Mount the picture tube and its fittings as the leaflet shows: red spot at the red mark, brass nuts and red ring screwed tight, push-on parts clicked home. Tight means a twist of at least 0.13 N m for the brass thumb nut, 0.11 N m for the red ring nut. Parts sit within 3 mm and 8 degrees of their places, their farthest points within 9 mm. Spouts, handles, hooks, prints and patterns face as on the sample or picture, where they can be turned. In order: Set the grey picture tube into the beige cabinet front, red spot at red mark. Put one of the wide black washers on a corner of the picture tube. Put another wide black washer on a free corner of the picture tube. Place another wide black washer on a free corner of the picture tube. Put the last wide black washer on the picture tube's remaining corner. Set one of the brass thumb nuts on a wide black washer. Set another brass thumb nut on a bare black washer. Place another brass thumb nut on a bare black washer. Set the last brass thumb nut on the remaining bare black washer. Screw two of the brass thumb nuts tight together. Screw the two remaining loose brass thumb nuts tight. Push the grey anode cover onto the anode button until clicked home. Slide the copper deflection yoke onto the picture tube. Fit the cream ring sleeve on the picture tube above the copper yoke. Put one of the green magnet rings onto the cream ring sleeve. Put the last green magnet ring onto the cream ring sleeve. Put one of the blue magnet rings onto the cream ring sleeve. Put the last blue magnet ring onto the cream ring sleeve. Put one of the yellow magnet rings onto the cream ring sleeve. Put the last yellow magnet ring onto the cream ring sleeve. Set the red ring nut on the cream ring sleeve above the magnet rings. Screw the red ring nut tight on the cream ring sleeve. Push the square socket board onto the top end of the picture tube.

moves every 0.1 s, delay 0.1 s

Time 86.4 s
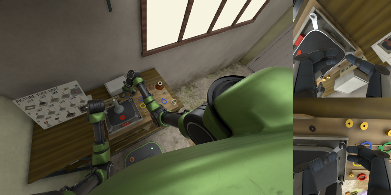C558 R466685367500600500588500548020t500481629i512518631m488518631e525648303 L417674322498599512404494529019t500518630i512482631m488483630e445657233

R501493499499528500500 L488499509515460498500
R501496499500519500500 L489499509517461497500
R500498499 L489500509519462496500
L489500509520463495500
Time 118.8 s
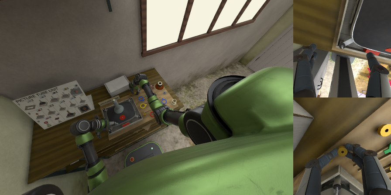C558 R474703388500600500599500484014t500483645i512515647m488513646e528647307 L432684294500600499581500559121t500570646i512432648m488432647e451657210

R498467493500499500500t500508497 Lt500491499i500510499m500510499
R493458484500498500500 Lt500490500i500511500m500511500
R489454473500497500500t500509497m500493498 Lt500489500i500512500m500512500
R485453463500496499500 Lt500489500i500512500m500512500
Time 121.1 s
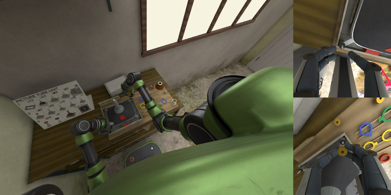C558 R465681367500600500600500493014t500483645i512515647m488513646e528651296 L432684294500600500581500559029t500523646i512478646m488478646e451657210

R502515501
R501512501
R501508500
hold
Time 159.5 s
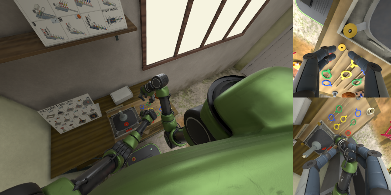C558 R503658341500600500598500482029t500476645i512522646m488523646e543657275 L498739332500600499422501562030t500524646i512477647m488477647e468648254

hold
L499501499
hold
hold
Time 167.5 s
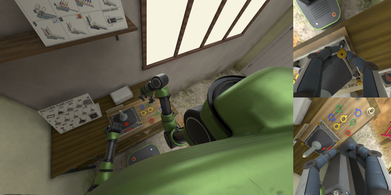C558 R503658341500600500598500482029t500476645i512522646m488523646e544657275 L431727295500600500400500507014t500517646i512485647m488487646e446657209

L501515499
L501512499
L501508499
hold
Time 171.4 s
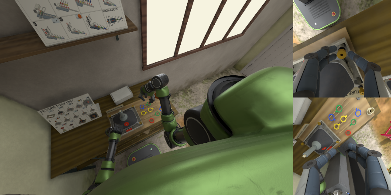C558 R503658341500600500598500482029t500476645i512522646m488523646e544657275 L431735295500600500400500507030t500524646i512478647m488477647e446657210

hold
hold
R498507496500495499500 L501493499
R496516493500488498500 L501484499
R492530489500478497500 L500474499500497499500
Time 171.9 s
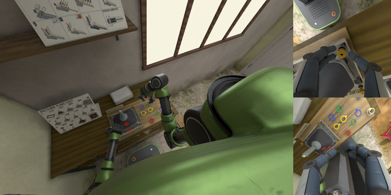C558 R503660340501600500599499486029t500476645i512522646m488523646e544657274 L431733295500600500400500507031t500524646i512477647m488477647e446657210

R490541485500470496500 L499469499500492498500
R487549482501464495500 L498472498500482495500
R486553481501461495500 L498479497501473493500
R485555480502460495500 L498487497502466491500
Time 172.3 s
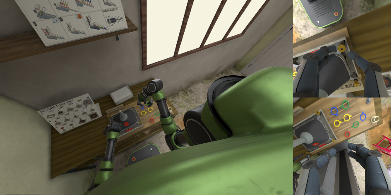C558 R500672336506600501598494517029t500476645i512522646m488523646e545658271 L431725295503600501400503496031t500524646i512477647m488477647e446657210

R486556480502459495500 L498491497502463490500
R486556479503459495500 L497493497503462490500
R486556479503459495500 L498495497504463491500
R486556479504459496500 L499502497504465492500
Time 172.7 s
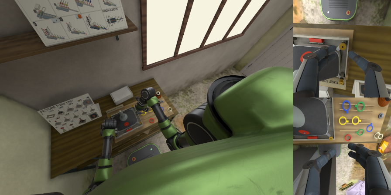C558 R495692330510599508577487562029t500476645i512522646m488523646e548658266 L430722294513599508413516453031t500524646i512477647m488477647e447657212

R486556479504458496500 L501510499504470494500
R487556479505458497500 L502515500503479496500
R487555480505459498500 L502516501
R490554485504465499500 L502512501
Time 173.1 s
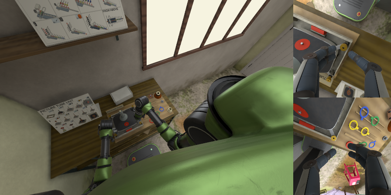C558 R491708325509598517546481587029t500476645i512522646m488523646e549658265 L431725295516598515429522433031t500524646i512477647m488477647e448657213

R492552490503472499500
R496542495502482500500 L501503500
R498530499501490500500
R500517500
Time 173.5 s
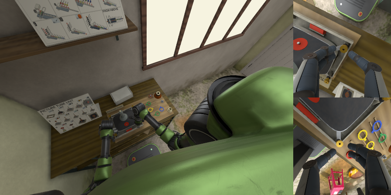C558 R488725322504597522517477596029t500476645i512522646m488523646e549658265 L431728295516597516431522431031t500524646i512477647m488477647e448657214

R500509500
hold
hold
hold
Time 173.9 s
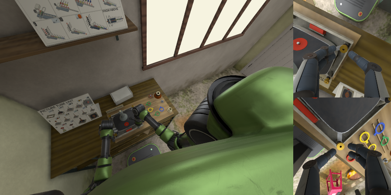C558 R488728322504597522516477596029t500476645i512522646m488523646e548658266 L431728295516597516431522431031t500524646i512477647m488477647e448657214

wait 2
R501505500 L501505499
R501511499 L501510499
R501516499 L501515499
R501517499 L500515500
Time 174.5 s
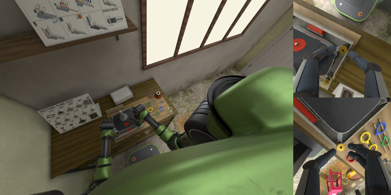C558 R488730322504597522516477596029t500476645i512522646m488523646e548658266 L431730295516597516431522431031t500524646i512477647m488477647e448657214

R501516499 L500515500
R501513499 L500513500
R500509499
hold
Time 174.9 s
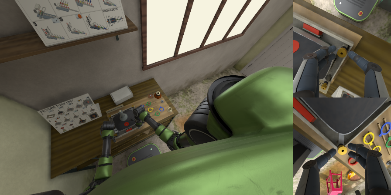C558 R488735322504597522516477596029t500476645i512522646m488523646e548658266 L431735295516597516431522431031t500524646i512477647m488477647e447657215

hold
L501500499
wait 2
R501499500
Rt500504500i500496500m500496500 Lt500495500i500505500m500504500
Rt500505500m500495500 Lt500494500i500506500m500505500
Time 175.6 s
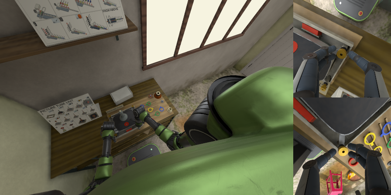C558 R488735322504597522516477596029t500477645i512522646m488523646e548658267 L431735295516597516431522431030t500524646i512477647m488477647e447657215

Rt500505500i500496500m500495500 Lt500494500i500506500m500505500
Rt500505500i500496500m500495500 Lt500494500i500506500m500505500
Rt500505500i500496500m500495500 Lt500499500i500506500m500505500
Rt500499500i500500501m500495500 Li500502499m500505500
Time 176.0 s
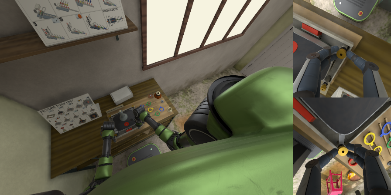C558 R488735322504597522516477596018t500482646i512518647m488516647e548658267 L431735295516597516431522431018t500518646i512484648m488484647e447657215

Rt500499500m500495500 Lm500505500
Rt500503499i500498499m500499500 Lt500498499i500503499m500501500
Rt500508498i500495498m500498499 Lt500494498i500506499m500502499
Lt500491497i500507498m500504498
Rt500506498
Rt500506498m500497499
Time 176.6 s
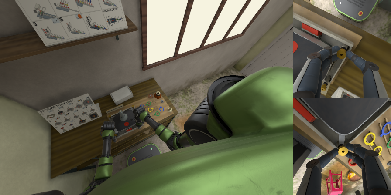C558 R488735322504597522516478596016t500483646i512518647m488515647e548658267 L431735295516597516431522431016t500518646i512485647m488486647e447657215

Rt500507497i500495498m500495498 Lt500493498i500507498
hold
R500499500501502500500 L500499499500502499500
R500499500501513500500t500507498i500494499 L500499500500512499500
R499499500501526500500 L500499500500526500500
R499499500500542501500t500508497 L500499501501542500500
R498500501500553501500t500509497i500494498m500495498 L500500502501553500500
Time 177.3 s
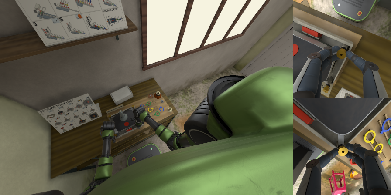C558 R488735322508597522531477592016t500483645i512517647m488514646e548658266 L431735295519597513421523443015t500518646i512485647m488486647e448657214

R499500501500560501500t500510497 L500500502500560500500
R499500502500563501500 L500499502500563501500t500492497i500507497m500505498
R499499502501565501500m500495498 L501499502500564501500t500491497i500508497
R500499503501565501500 L501499502501564501500t500492497i500507497
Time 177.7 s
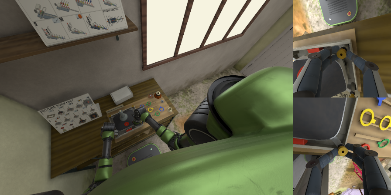C558 R488736322518597514575477561015t500483646i512516647m488514646e549658265 L431735296523597501403524494015t500518646i512485647m488486646e448657213

R500500503501565500500 L501499502501564500500t500493498i500506498m500504499
R501500503501563501500 L502499502501563500500i500507498
R501500503501558501500 L502499501501557501500i500506498
R502500502501549501500 L502499501501548501500i500507498
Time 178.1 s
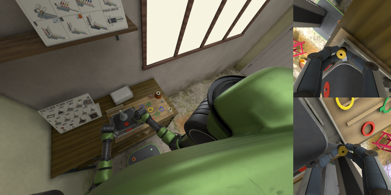C558 R487736323523597499597477497015t500483646i512516647m488514646e551657263 L432735296519597486423524559015t500518646i512485647m488486647e449657211

R502499502501533501500 L501499501501532501500
L501499500501518500500
hold
hold
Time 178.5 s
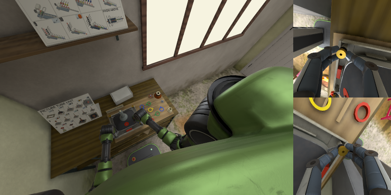C558 R487735323520598490587478456015t500483646i512517647m488514646e552657263 L432735296511597480454522586015t500517646i512484648m488486647e449657210

hold
R502500500500500499500
hold
hold
hold
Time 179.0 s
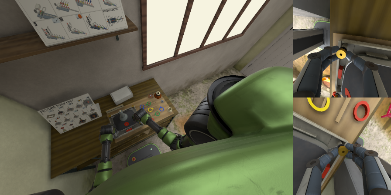C558 R487736323520598490586478454015t500483646i512517647m488514646e552657263 L432735296511597480456522587015t500517646i512485648m488486647e449657209

hold
hold
L501499500
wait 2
Rt500505498i500497499m500497499 Lt500497499i500504499m500502499
Rt500499500i500499500m500499500 Lt500501500i500501500m500501500
Rt500498500i500501500m500501500 Lt500502500i500499500m500498500
Rt500497500i500503500m500503500 Lt500503500i500497500m500497500
Rt500497500i500504500m500504500 L501500500t500503500i500496500m500496500
Rt500497500i500504500m500505500 Lt500504500i500494499m500494500
Rt500497500i500502500 Lt500502500
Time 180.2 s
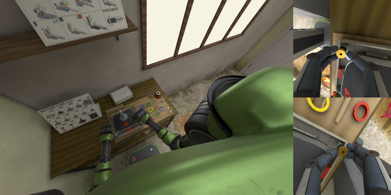C558 R487736323520597490586478455022t500480646i512520647m488518646e552657263 L432735296511598480456522587023t500521646i512481648m488482647e449657209

Rm500503500 Li500498499
Lm500499500
Li500501500
hold
hold
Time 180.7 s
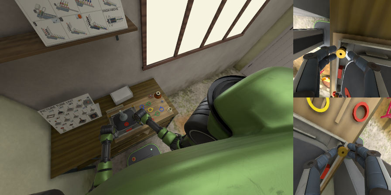C558 R487736323520597490586477455027t500477646i512522647m488521647e552657263 L432735296511597480456522587027t500522646i512478647m488478647e449657209

R500499499500493500500 L500499499500492500500
R500499498500480500500 L500499499500480500500
R500499498500464500500 L499499498500464500500
R501499497500449500500 L499499498500449500500
R501500497500440500500 L499500497500440500500
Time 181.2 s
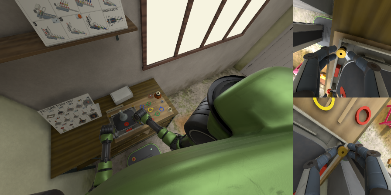C558 R487736323523597495594477476027t500477646i512522647m488521647e551657263 L432735296516597483436523574027t500522646i512478647m488478647e448657210

R500500497500435500500 L499500497500435500500
R500500497500433500500 L499500497500433501500
R500499497499432500500 L499499497499432501500
R501499497499432500500 L500499498499432501500
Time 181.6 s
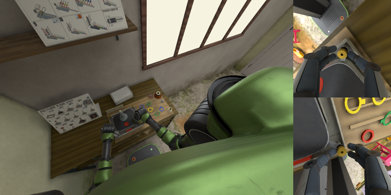C558 R488736322521597511587476543027t500477646i512522647m488521647e550658264 L432736295523597497404524515027t500522646i512478647m488478647e448657212

R502499497499432500500 L500499498500432500500
R502499498499432500500 L501499497500433500500
R503499498499432500500 L501499497500433500500
R502500498499433500500 L502499497499433500500
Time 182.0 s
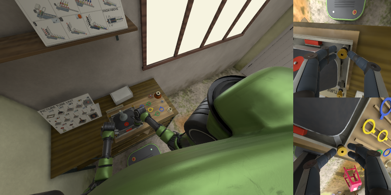C558 R488735322508597522533476591027t500477646i512522647m488521647e548658266 L432735295519597514420524445027t500523646i512478647m488478647e448657214

R503500498499433500500 L502500498499432500500
R502500499499433499500 L502500498499432500500
R502499500499433499500 L502500498499433500500
R502499501499433499500 L502499498499433500500
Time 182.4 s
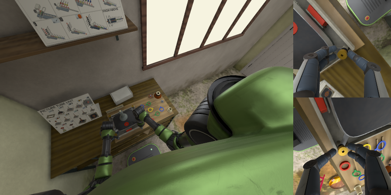C558 R488736322493597522471477593027t500477646i512522647m488521647e547658267 L432735295507597522470524407027t500523646i512478647m488478647e447658216

R502499501500432499500 L503499499499433500500
R502500500500432499500 L503499499500432500500
R502500500500432499500 L503500500500432499500
R502499501500433499500 L502500500500432499500
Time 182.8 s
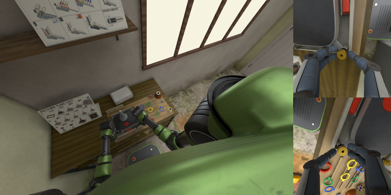C558 R488736323479597510411477540027t500477646i512522647m488521647e547658267 L432735295488597520549523416027t500523646i512478647m488478647e448657216

R501499501500433499500 L502499501500432499500
R501499501500432499500 L502499501500433499500
R500499501500432499500 L502499501500433499500
R500499501500432499500 L501499501500433499500
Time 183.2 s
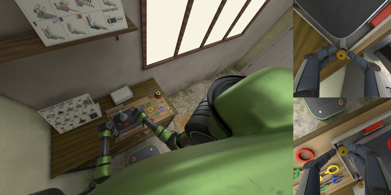C558 R488736323478597495405477478027t500477646i512522647m488521647e548658267 L433735296479597509590523463027t500523646i512478647m488478647e448657215

R500499501500432499500 L500499501500432500500
R499500501500433500500 L500500501500432500500
R499500501500433500500 L500500501500432500500
R498500500501433500500 L500500501501433499500
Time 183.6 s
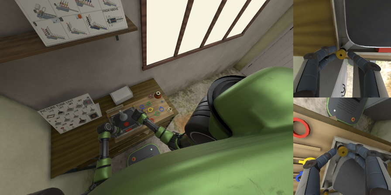C558 R488735323488597481445477419027t500477646i512522647m488521647e550658265 L432735296479597492591523534027t500523646i512478647m488478647e449657213

R499499500501432500500 L499499501501433500500
R499499500501436500500 L499499501501437500500
R499499500501443500500 L499499501501443500500
R499500500501458500500 L500500501501457500500
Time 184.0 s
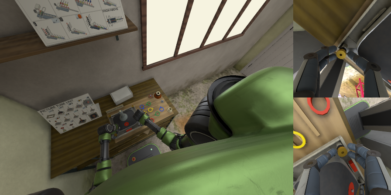C558 R488736323504597477514477404027t500477646i512522647m488521647e551657263 L432735296490597479544523587027t500523646i512478647m488478647e449657210

R499500500501474501500 L501500500501474500500
hold
L501499499
R501499499
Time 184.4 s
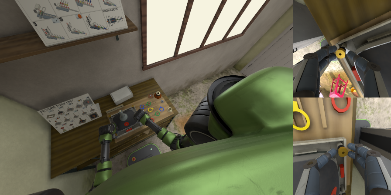C558 R487736323511598481549478416027t500477646i512522647m488521647e552657262 L432736296498598478509522597027t500523646i512478647m488478647e449657209

hold
Rt500505500i500495500m500496500 Lt500495500i500505500m500505500
R500499499t500506500i500494500m500495500 Lt500494500i500506500m500506500
R499499498t500506500i500494500m500495500 L501500498t500494500i500506500m500506500
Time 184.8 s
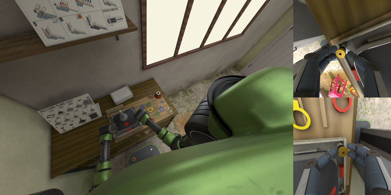C558 R488736323511598481550478416023t500479646i512520647m488520647e552657262 L432735297498598478508522597023t500520646i512480647m488480647e449657209

Rt500506500i500494500m500495500 Lt500494500i500501500m500506500
Rt500501500i500494500m500499500 Lt500499499i500500499m500503499
Rt500503499i500498499m500499499 Lt500496498i500505498m500503498
R500500499500503500500t500506498i500496498m500496499 L501500499500502500500t500493497i500508498m500505498
R500500499500514500500t500510496i500494497m500494498 L501499499500513500500
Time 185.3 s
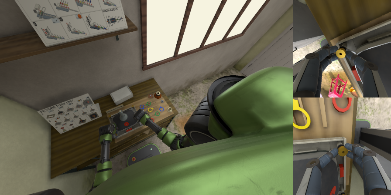C558 R487735323511598481549478416017t500482646i512515648m488517647e552657262 L432735296498598478508522597018t500517646i512482647m488484647e449657209

R501500499500528500500t500508497i500495498 L502499499500528500500
R502500499500544500500t500509497i500494498 L502499498500544500500
R502499499500556500500m500494498 L503499498500556500500
R503499499500564500500t500510496i500493497 L503499498500563500500
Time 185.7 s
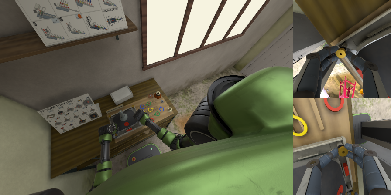C558 R488736323505597478521478405015t500483646i512514647m488516646e551657263 L432735296491597479538523590016t500517645i512482647m488485647e449657209

R503499498500567500500 L502500498500566499500
R502499498501568500500m500495498 L502500497500568499500
R502499498501568500500i500495498 L502499497500568499500i500508497
R502499497501568499500 L501499497501568499500t500492497m500505498
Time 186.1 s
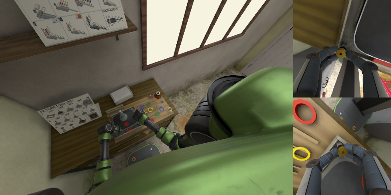C558 R488736323489597480453477415014t500483646i512513646m488515646e550657264 L433736295479597490588523542016t500516645i512482647m488485647e449657212

R502499497500568500500 L501499498500568499500t500491497i500509497m500506498
R501499497500569500500 L500499498500568499500
R501499497500569500500 L500499498500568500500
R500499496499568500500 L499499498500567500500t500492497
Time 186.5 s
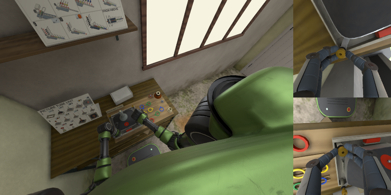C558 R488736323479597492411477461014t500483646i512514646m488515646e548658266 L433736295478597505595523479015t500516645i512482647m488485647e448657214

R500499496499568500500 L499499499500567500500
R499499497499568500500 L499499499500568500500
R499499497499568500500 L499499500500568500500
R498499497499568500500 L499499500500568500500
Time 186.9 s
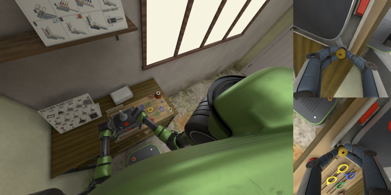C558 R488736322478597509408477532014t500483645i512514646m488515646e547658267 L432736295487597519556523420015t500516645i512483647m488485647e448657216

R498499497499568500500 L499499500500568501500
R498499498500568500500 L499499501500568501500
R497499498500568501500 L499499501500568501500
R497499498500569501500 L500499501500568501500
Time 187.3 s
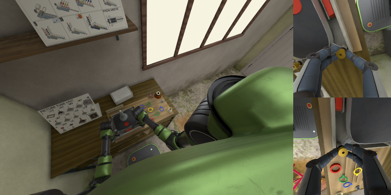C558 R488736322492597522463477590014t500483645i512514646m488515646e547658268 L432736295506597522479523405015t500517645i512484647m488485647e448658216

R497499499500569502500 L500499502500569501500
R497499500500569502500 L500499502501569501500
R498499500500568502500 L501499502501569501500
R498499501500568501500 L501499502501568501500
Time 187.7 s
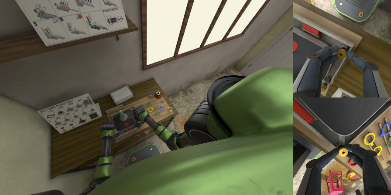C558 R488736322507597523526476594014t500484645i512514646m488516646e548658266 L432736295519597514425523438015t500518645i512484647m488487646e448657215

R498499501500567501500 L501500502501568501500
R499499501500567501500 L502500502501568501500i500505498m500503499
R499499501500567501500 L502500502501569501500
R500499502501568501500 L503499502502569501500
